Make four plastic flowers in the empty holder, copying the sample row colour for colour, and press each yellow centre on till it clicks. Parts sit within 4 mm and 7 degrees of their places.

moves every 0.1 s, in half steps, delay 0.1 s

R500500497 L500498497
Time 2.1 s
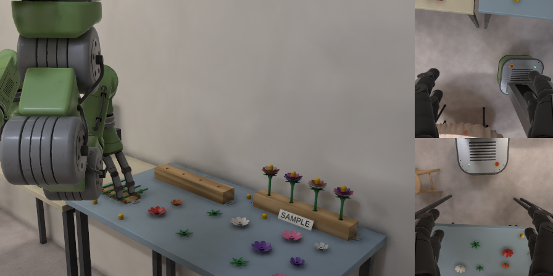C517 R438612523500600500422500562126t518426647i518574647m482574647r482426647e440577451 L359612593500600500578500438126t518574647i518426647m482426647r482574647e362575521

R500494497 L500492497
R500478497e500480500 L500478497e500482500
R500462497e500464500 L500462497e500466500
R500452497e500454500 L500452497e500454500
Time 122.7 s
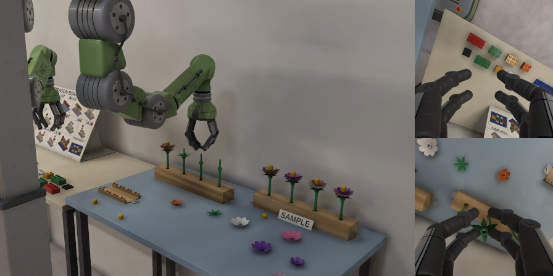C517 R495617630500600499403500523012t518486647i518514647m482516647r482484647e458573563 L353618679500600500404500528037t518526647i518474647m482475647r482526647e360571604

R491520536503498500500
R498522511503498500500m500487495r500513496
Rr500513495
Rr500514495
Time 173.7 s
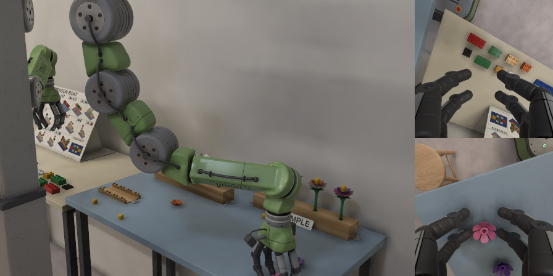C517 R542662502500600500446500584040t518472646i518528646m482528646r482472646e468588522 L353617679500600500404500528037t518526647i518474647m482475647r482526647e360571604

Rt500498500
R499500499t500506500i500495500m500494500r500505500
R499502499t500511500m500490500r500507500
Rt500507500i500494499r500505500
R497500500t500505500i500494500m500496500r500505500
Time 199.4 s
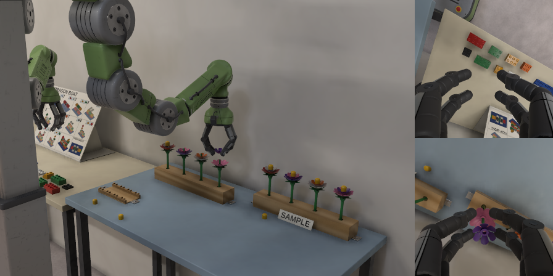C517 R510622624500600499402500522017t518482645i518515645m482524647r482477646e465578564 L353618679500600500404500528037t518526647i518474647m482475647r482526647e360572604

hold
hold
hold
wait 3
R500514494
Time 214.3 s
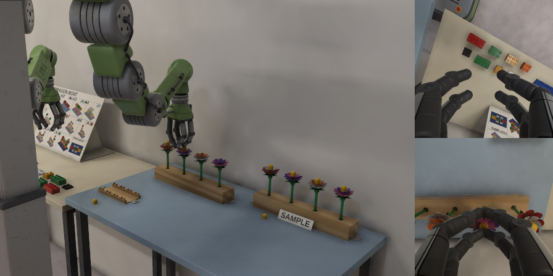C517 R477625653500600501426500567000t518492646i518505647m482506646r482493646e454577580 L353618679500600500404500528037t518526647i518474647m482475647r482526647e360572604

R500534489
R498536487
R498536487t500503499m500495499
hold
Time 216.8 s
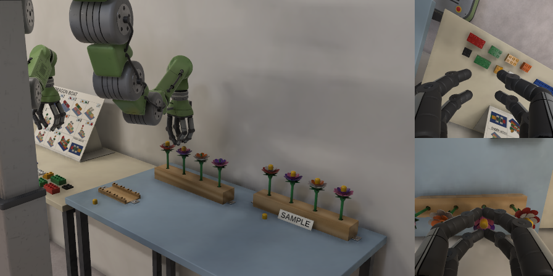C517 R476622653500600500426500567000t518492646i518505646m482506646r482493646e454576581 L353618679500600500404500528037t518526647i518474647m482475647r482526647e360572604

R423526447500450500500t500488500i500515500m500513500r500487500
R412530442500442500500t500487501i500517501m500515501r500485501
R408534438500440500500m500512501r500489501
R406534439499440501500t500497500i500506500
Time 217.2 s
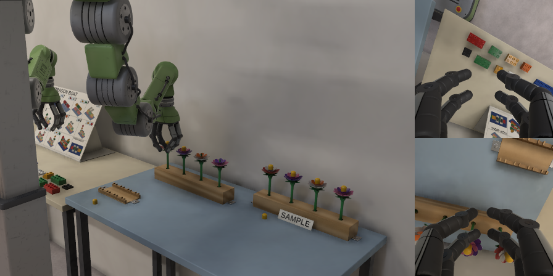C517 R462627644500600501409500540018t518482646i518515647m482516646r482484646e447583570 L353618679500600500404500528037t518526647i518474647m482475647r482526647e360572604

R408532441499440501500m500502500
R408532441499440501500
R409534439499440501500
R408534438499438501500
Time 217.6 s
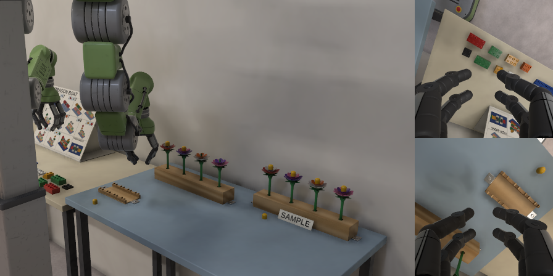C517 R443634632500600500400500498027t518479646i518521647m482521647r482479647e440589557 L353618679500600500404500528037t518526647i518474647m482475647r482526647e360572604

R408534438500438500500t500501500i500499500m500499500r500501500
R406534439500440500500
R410536441499442501500
R419540446499444501500
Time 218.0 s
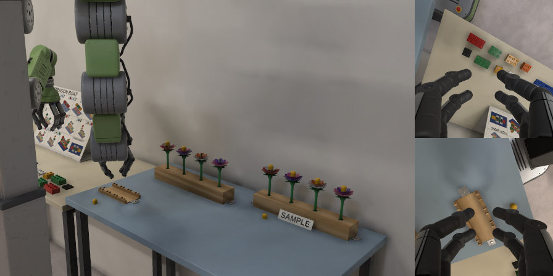C517 R423641619501600500411501455026t518479646i518521647m482521647r482479647e436592545 L353618679500600500404500528037t518526647i518474647m482475647r482526647e360572604

R445542462500454503500
R472540480500468503500
R493526493500484503500
hold
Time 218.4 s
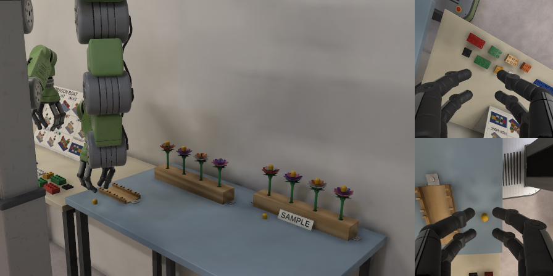C517 R411651611501600500432500427025t518480646i518520647m482520647r482480647e436594539 L353618679500600500404500528037t518526647i518474647m482475647r482526647e360572604

R500500500
hold
R500502497
R503518497
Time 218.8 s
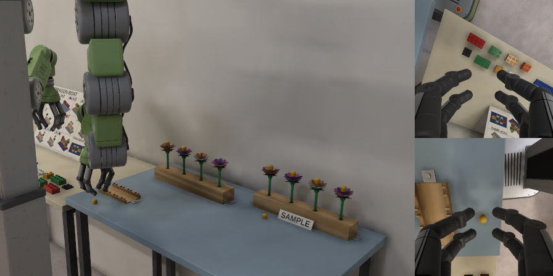C517 R410651612500600500433500426025t518480646i518520647m482520647r482480647e436594539 L353618679500600500404500528037t518526647i518474647m482475647r482526647e360572604

R504534498
R504540498
R503536500
R501530499
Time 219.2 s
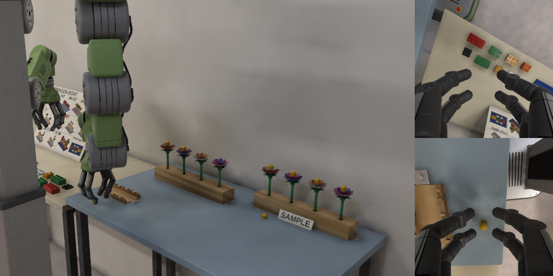C517 R411658612500600499433499426025t518480646i518520647m482520647r482480647e436594539 L353618679500600500404500528037t518526647i518474647m482475647r482526647e360572604

R500524497
R501514496
R500504497
hold
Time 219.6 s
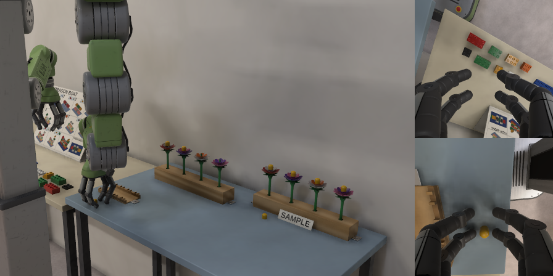C517 R411662612500600500432500426025t518480646i518520647m482520647r482480647e436595539 L353618679500600500404500528037t518526647i518474647m482475647r482526647e360572604

hold
Rt500504500i500495500m500495500r500505500
hold
Rt500504500i500495500m500495500r500505500
Rt500504500i500495500m500494500r500505500
Rt500504500i500495500m500495500r500505500
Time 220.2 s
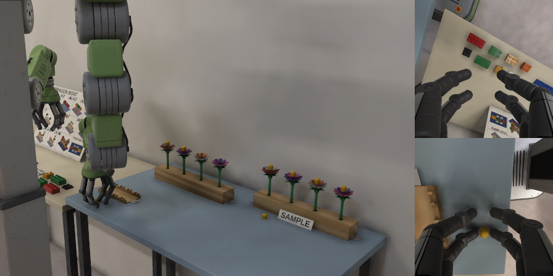C517 R411662612500600500432500426017t518483646i518516647m482516647r482484647e436595539 L353618679500600500404500528037t518526647i518474647m482475647r482526647e360572604

Rt500504501i500495500m500499500r500501500
Rt500504500i500495500
Rt500505500i500495500
Rt500505500i500495500
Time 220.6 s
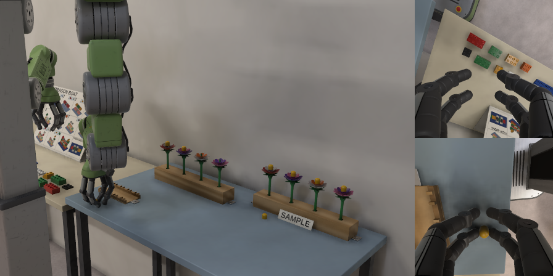C517 R411662612500600500432500426007t518488647i518511647m482515647r482485647e436595539 L353618679500600500404500528037t518526647i518474647m482475647r482526647e360572604

Rt500505500i500495500
Rt500503500i500498500m500498499r500502499
Rt500502498i500495497m500493497r500507497
R504484498501506499500t500505496i500490494m500488495r500512495
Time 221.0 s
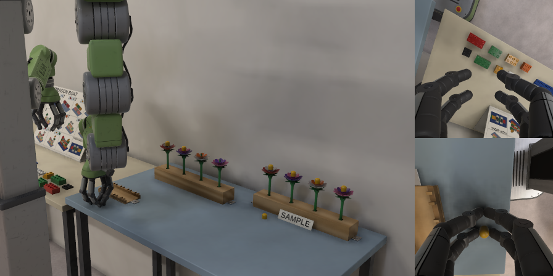C517 R411662612500600500432500426000t518493647i518507647m482515647r482485647e436595539 L353618679500600500404500528037t518526647i518474647m482475647r482526647e360572604

R510456501501516499500t500505497i500492495m500489496r500511496
R530436509500528500500t500502499i500497498m500494498r500506498
R560436518500540500500i500497499
R584446524500548500500
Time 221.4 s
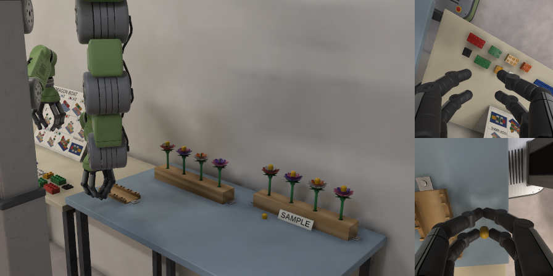C517 R414655613500600500425500434000t518493646i518505645m482514646r482486646e437594539 L353618679500600500404500528037t518526647i518474647m482475647r482526647e360572604

R593452530500550500500
R594454531499548499500
R596454530499548499500
R596454530499548499500
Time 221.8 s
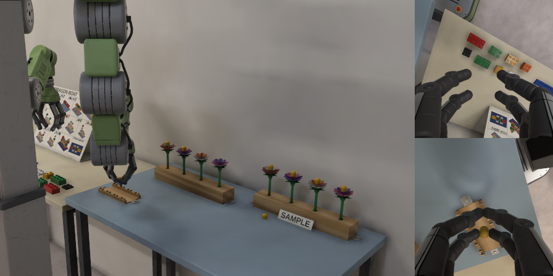C517 R432644619500600500407500463000t518493646i518506646m482514646r482486646e438593542 L353618679500600500404500528037t518526647i518474647m482475647r482526647e360572604

R594454528500550500500
R593454530501550499500
R594454528500548497500
R594454528500548497500
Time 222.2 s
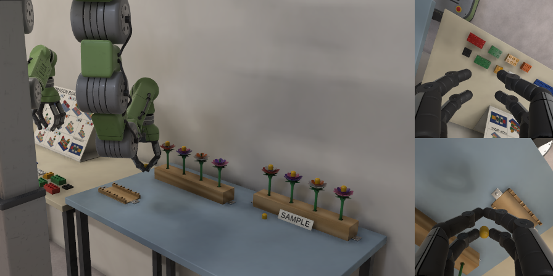C517 R452635625499600500400499498000t518493646i518506646m482514646r482486646e442590551 L353618679500600500404500528037t518526647i518474647m482475647r482526647e360572604

R594454528499548499500
R594456528499548499500
R594454528501548499500
R594454528501548499500
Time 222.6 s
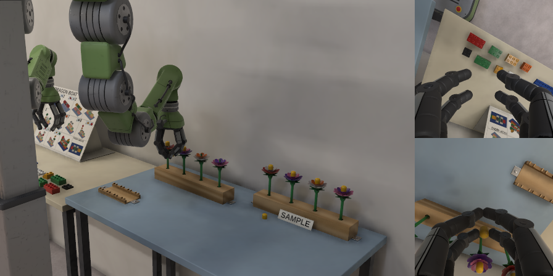C517 R471626632500600499405500532000t518493646i518506646m482514646r482486646e449585562 L353618679500600500404500528037t518526647i518474647m482475647r482526647e360572604

R590460527501546499500
R573478522501540499500
R544506511501530499500
R519520504500518500500
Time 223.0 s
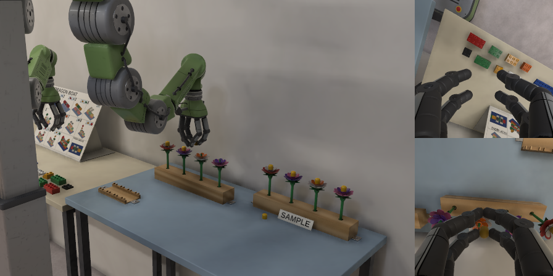C517 R490618638500600500421500561000t518493646i518506646m482514646r482486646e458579571 L353618679500600500404500528037t518526647i518474647m482475647r482526647e360572604

R504514498
hold
hold
hold
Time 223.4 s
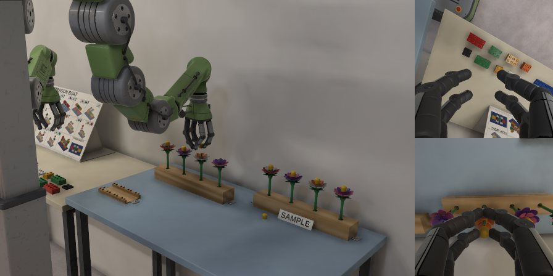C517 R492621639499600500426500568000t518493646i518506646m482514646r482486646e460579572 L353618679500600500404500528037t518526647i518474647m482475647r482526647e360572604

hold
R500514500
R500530500
R499534499
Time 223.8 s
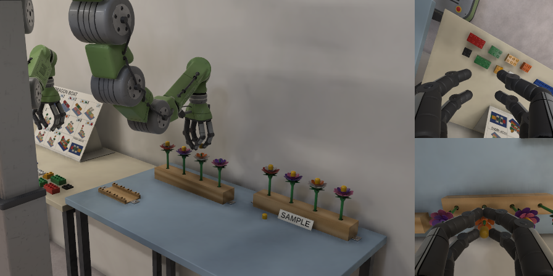C517 R492622639500600500426500568000t518493646i518506646m482514646r482486646e460580572 L353618679500600500404500528037t518526647i518474647m482475647r482526647e360572604

R500526497
R500514497501500499500
hold
hold
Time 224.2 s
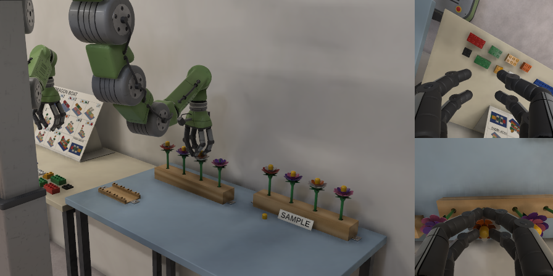C517 R492628639500600500426500568000t518493646i518506646m482514646r482486646e459581571 L353618679500600500404500528037t518526647i518474647m482475647r482526647e360572604

hold
Rt500501499i500497498
hold
Rt500502499
Rt500501500i500498500m500495499r500505499
Rt500496500i500505500m500500499r500500499
Rt500489501i500512501m500505500r500495500
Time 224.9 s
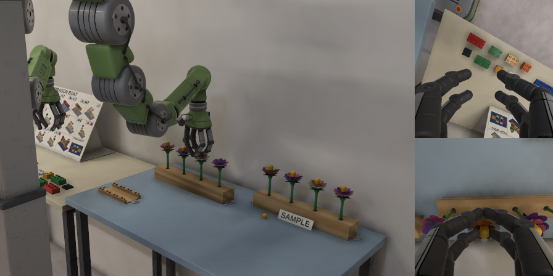C517 R492628639500600500426500568000t518492646i518506646m482514647r482486647e459582571 L353618679500600500404500528037t518526647i518474647m482475647r482526647e360572604

Rt500488501i500514501m500506500r500494500
Rm500506500r500494500
Rm500503500r500497500
Rm500502500
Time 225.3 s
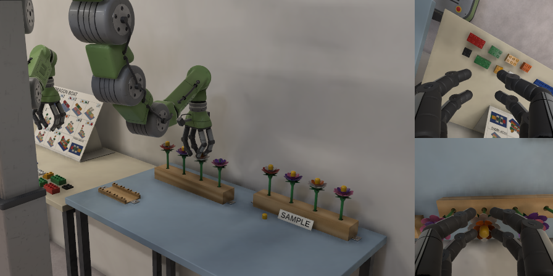C517 R492628639500600500426500568021t518481647i518518647m482519646r482481646e459582571 L353618679500600500404500528037t518526647i518474647m482475647r482526647e360572604

hold
R500490497r500498501
R500476497
R500468497r500499500
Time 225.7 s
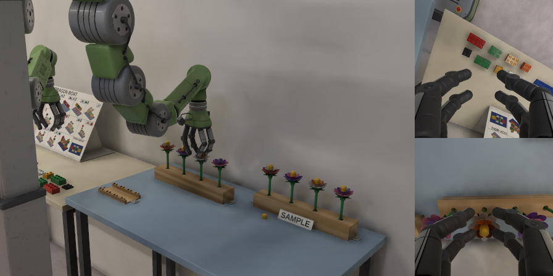C517 R492627639500600500426500567025t518480647i518520647m482520646r482479647e459581571 L353618679500600500404500528037t518526647i518474647m482475647r482526647e360572604

R500472497
R500482497r500501500
R500492497
hold
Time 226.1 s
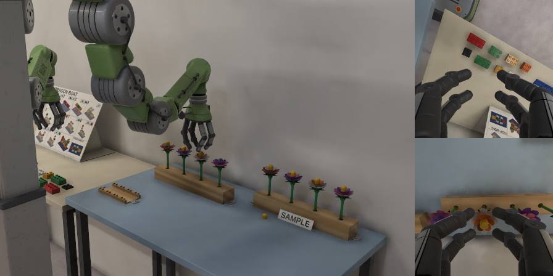C517 R492622639500600500426500568025t518480647i518520647m482521646r482479647e459580572 L353618679500600500404500528037t518526647i518474647m482475647r482526647e360572604

R500498497
hold
Rt500506500i500495500m500496500r500506500
hold
Rt500506500i500495500m500496500r500506500
Rt500506500i500494500m500495500r500506500
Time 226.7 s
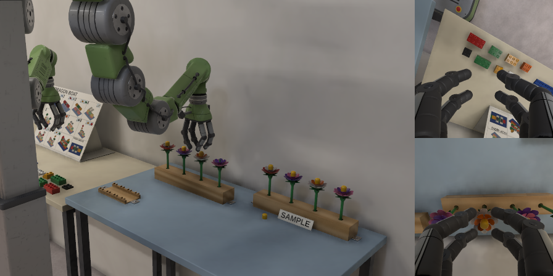C517 R492622639500600500426500568017t518484647i518517647m482518646r482483647e459580572 L353618679500600500404500528037t518526647i518474647m482475647r482526647e360572604

Rt500506500i500495500r500506500
Rt500506500i500495500m500495500r500506500
Rt500506500i500494500m500495501r500506500
Rt500505500i500494500m500495501r500506500
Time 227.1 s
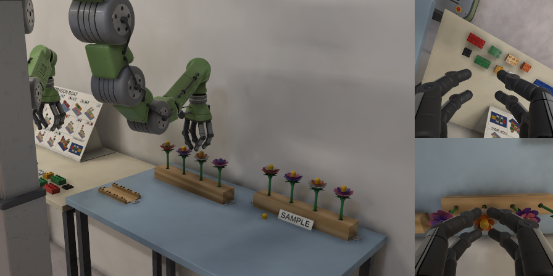C517 R492622639500600500426500568005t518491647i518512647m482514646r482490647e459580572 L353618679500600500404500528037t518526647i518474647m482475647r482526647e360572604

R500504497i500494500m500495500
R501516499m500493499
R500524497t500505498i500493497m500493497r500507497
R498526496t500505498i500494497m500495498r500506497
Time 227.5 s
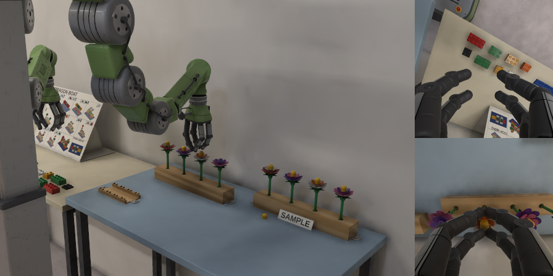C517 R492624639500600500426500568000t518494648i518507648m482508647r482494648e459581572 L353618679500600500404500528037t518526647i518474647m482475647r482526647e360572604

R498526493t500504498r500505498
R498536490t500505498i500494497m500494498r500506498
R498538487i500493497r500506498
hold
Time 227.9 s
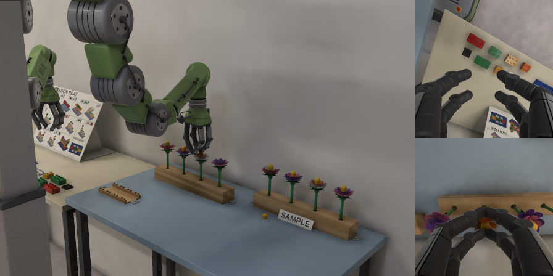C517 R493626639502600502426500567000t518495647i518507647m482509646r482495646e459581571 L353617679500600500404500528037t518526647i518474647m482475647r482526647e360572604

R500536489
Ri500494497
Rt500504498
hold
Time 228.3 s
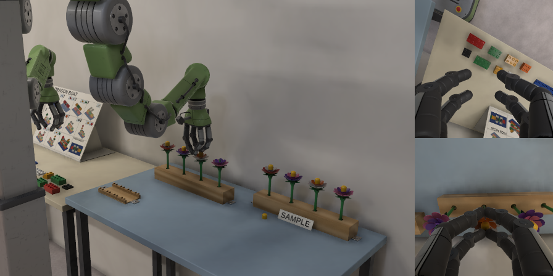C517 R492626639502600503426499567000t518495647i518507647m482509646r482495646e459582570 L353618679500600500404500528037t518526647i518474647m482475647r482526647e360572604

Rt500503498
R498530490
R498520493
R500512494i500495498
R501506496t500503498
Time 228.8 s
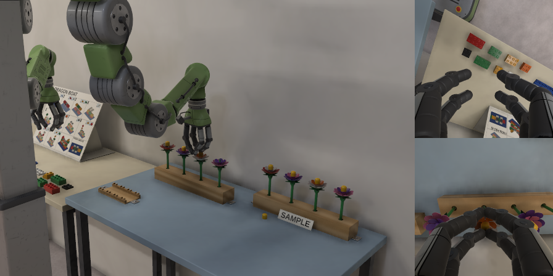C517 R492626639502600503426500568000t518495647i518507647m482509646r482495646e459582570 L353618679500600500404500528037t518526647i518474647m482475647r482526647e360572604

R500502497m500493498
hold
R498500496
R498498496
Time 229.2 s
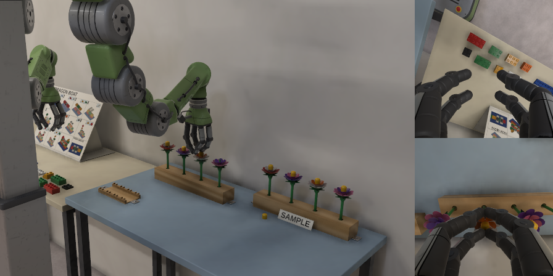C517 R493626639501600501426500568000t518494646i518507647m482508647r482495647e459581571 L353618679500600500404500528037t518526647i518474647m482475647r482526647e360572604

R498492496
R500480497m500494498
R500476497
Ri500496498
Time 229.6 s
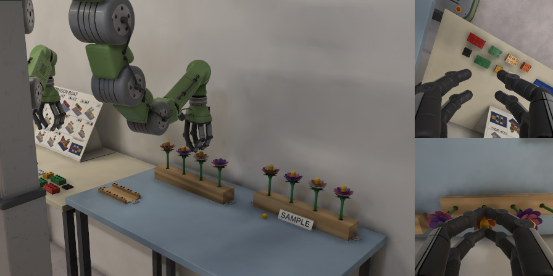C517 R493623639500600500426500567000t518494646i518507647m482508647r482495647e459580572 L353617679500600500404500528037t518526647i518474647m482475647r482526647e360572604

Rt500503499m500495498
hold
hold
R504470493t500501499i500498499m500497498r500503498
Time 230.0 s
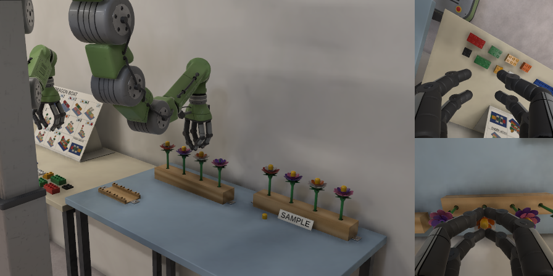C517 R492622639500600500426500568000t518494646i518507647m482508647r482495647e459580572 L353617679500600500404500528037t518526647i518474647m482475647r482526647e360572604

R511446486t500493499i500505499m500504499r500495499
R534450464t500485500i500513500m500511500r500487500
R556478440t500484500i500515500m500513500r500484500
R567512429m500510501
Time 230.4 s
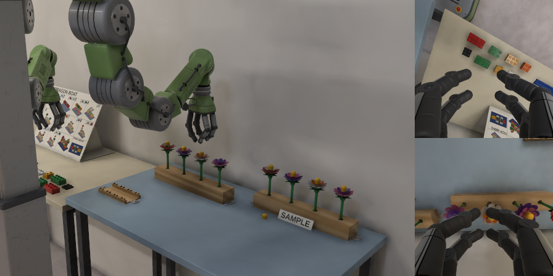C517 R499614632500600500426500568019t518482646i518517646m482516646r482486646e462577569 L353618679500600500404500528037t518526647i518474647m482475647r482526647e360572604

R568536427t500496500r500493500
R568550427i500501500
R569552430t500501500
R567552429
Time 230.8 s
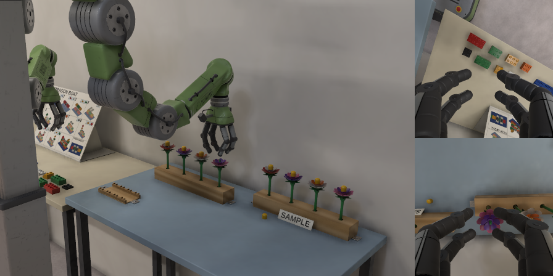C517 R512622620500600500426499567029t518478646i518522646m482520647r482479646e465581563 L353617679500600500404500528037t518526647i518474647m482475647r482526647e360572604

R566550430
R566550427r500501500
R567550429t500501500i500499500
R566550430
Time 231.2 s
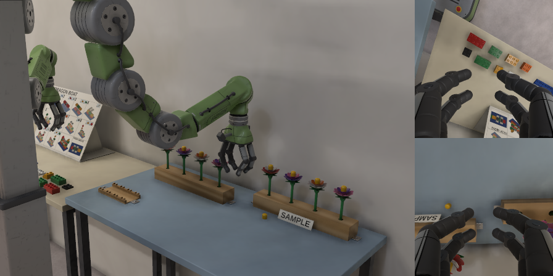C517 R526632605499600500426499567027t518478646i518522646m482521647r482479646e468584556 L353617679500600500404500528037t518526647i518474647m482475647r482526647e360572604

R567550431
R563554433
R556554440
R536550459
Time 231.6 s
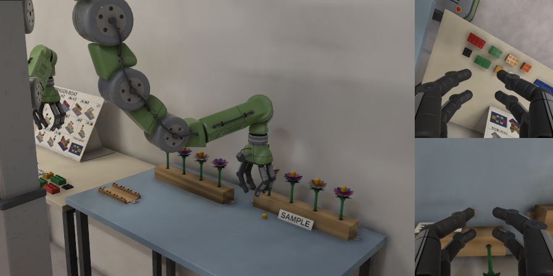C517 R540644591499600500426499567025t518479646i518521646m482521647r482480646e473585552 L353617679500600500404500528037t518526647i518474647m482475647r482526647e360572604

R516540480
R503524494
hold
hold
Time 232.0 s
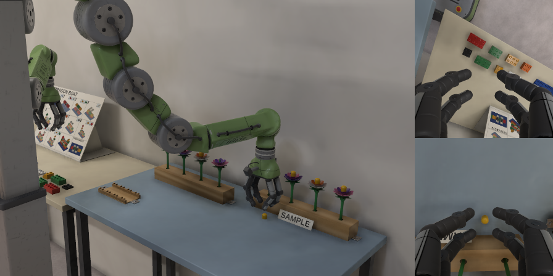C517 R543651587500600500426500568025t518479646i518521646m482521647r482480646e475585550 L353617679500600500404500528037t518526647i518474647m482475647r482526647e360572604

R499498499
hold
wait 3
R499498501
hold
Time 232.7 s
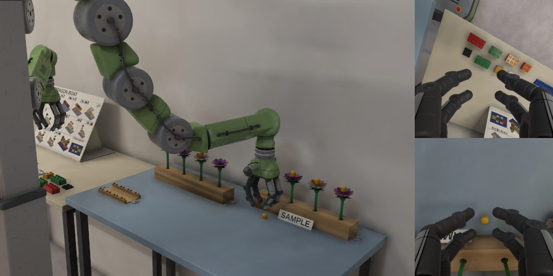C517 R543651587500600500426500568025t518479646i518521646m482521647r482480646e475585550 L353617679500600500404500528037t518526647i518474647m482475647r482526647e360572604

hold
hold
R499518499
R499536499
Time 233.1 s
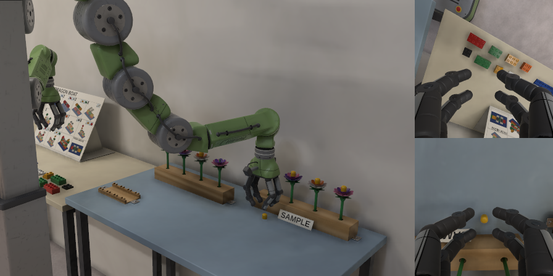C517 R543652588500600500426500567025t518479646i518521646m482521647r482480646e476585551 L353617679500600500404500528037t518526647i518474647m482475647r482526647e360572604

R496542499
R499536499
R499530499
R499524499
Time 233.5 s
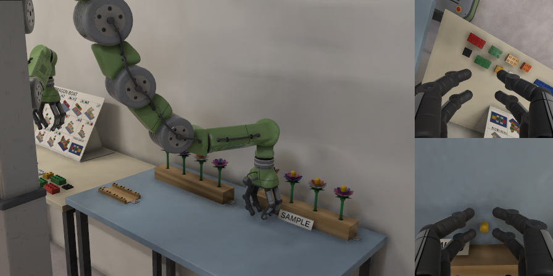C517 R543660588500600500426500567025t518479646i518521646m482521647r482480646e476585551 L353617679500600500404500528037t518526647i518474647m482475647r482526647e360572604

hold
R499502499
hold
hold
Rt500504501i500496501m500495500r500504501
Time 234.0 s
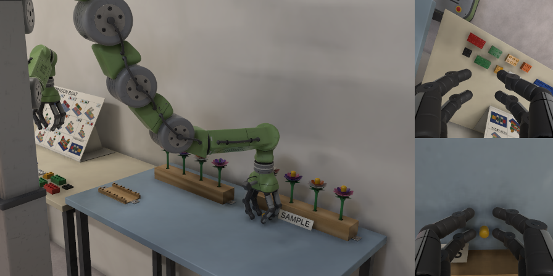C517 R543662588500600500426500568025t518479646i518521646m482521647r482480646e476585551 L353617679500600500404500528037t518526647i518474647m482475647r482526647e360572604

hold
Rt500504500i500496500m500494500r500505500
Rt500506500i500494500m500494500r500506500
Rt500506500i500494500m500494500r500506500
